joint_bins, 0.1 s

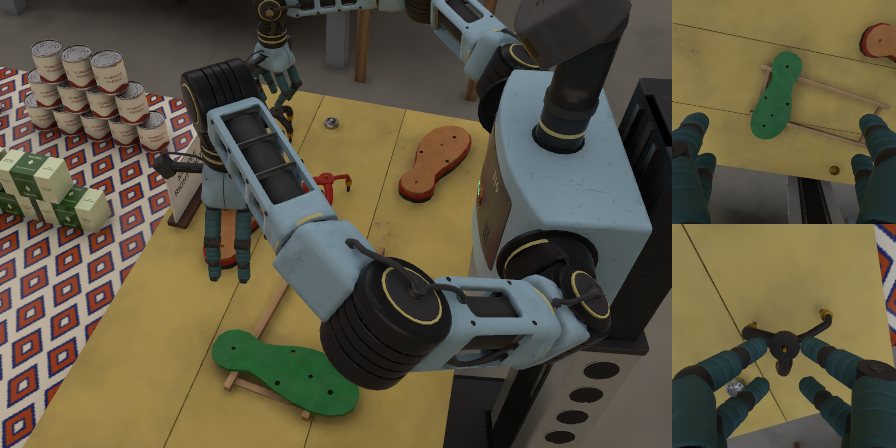R joints 106 65 -115 74 -81 82 -143, 512 -470 110, 0 0 -100, 86 -51 0, 25, tips 18 -21 131, 19 20 131, -19 20 131, -19 -20 131. L joints 124 33 -99 88 -62 100 -34, 468 128 321, 0 0 -100, 0 -100 0, 112, tips 19 66 131, 19 -66 131, -19 -66 131, -19 66 131. Torso joints 674. Base. Camera 310 689 957, 4 -68 -73, -100 -8 2

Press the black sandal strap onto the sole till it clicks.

124 126 128 127 128 124 128 58 128 128 128 128 128 128 128 128 128 128 128 128 128 128 128 128 128 128 128 255 128 128 128 128 128 128 128 128 128 128 128 128 128 128 128 128
